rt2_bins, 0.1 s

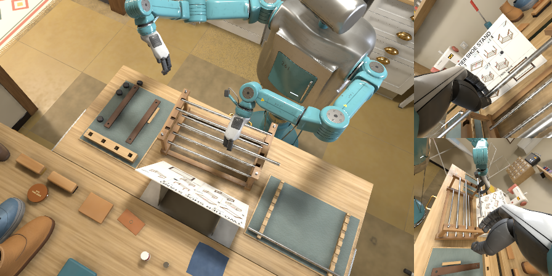R 544 -353 352, 0 0 -100, 26 97 0, 37, tips 15 21 125, 21 73 126, 4 73 126. L 552 15 226, 8 8 -99, -94 -33 -10, 7, tips 15 -37 124, 21 -59 125, 4 -60 125. Base. Camera 997 241 1271, -34 -26 -90, -68 73 5

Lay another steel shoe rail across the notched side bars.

0 128 128 128 128 128 128 157 128 128 128 128 128 128 128 128 128 126 115 127 128 129 128 255 128 128 128 128 128 128 128 128 128 128 128 128
